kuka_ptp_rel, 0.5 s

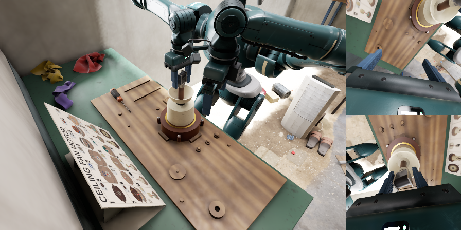R joints 121 7 -98 90 -59 86 -8, 385 44 1077, -1 0 -100, 100 -3 -1, 48. L joints 130 46 -104 97 -61 102 -20, 427 225 1139, -1 0 -100, -95 -33 1, 110. Torso joints 360. Base. Camera 784 460 1485, -46 -54 -71, -75 66 -1

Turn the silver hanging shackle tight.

R: PTP_REL {A1 -0.90, A2 0.53, A3 1.11, A4 0.57, A5 -1.20, A6 0.39, A7 -6.77}
R: GRIP(28.6)
